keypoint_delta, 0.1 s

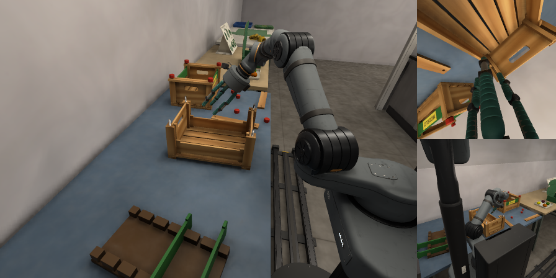R 24 435 898, -59 80 12, -20 0 -98, 56. Base. Camera 1361, 2 56 83, 100 -3 0

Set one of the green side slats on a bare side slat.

R500500500500500500500500500 B500503500
